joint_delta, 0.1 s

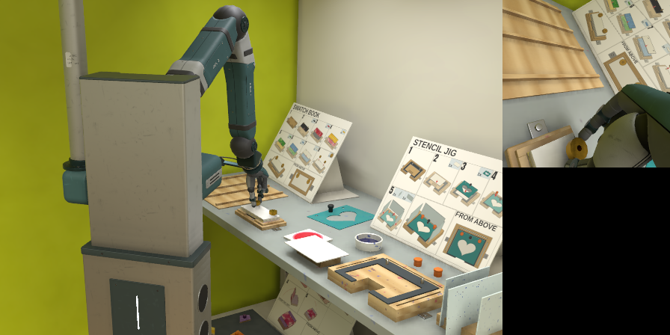R joints 13 48 126 -31 0, 518 -87 40, 0 0 -100, 97 -22 0, 16, tips 14 24 124, 16 66 125, 6 45 70. Torso joints 696. Base. Camera -1297 -591 683, 92 27 -27, 28 -96 0

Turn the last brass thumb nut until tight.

R500500500500500496t487504500i512496500m500500500
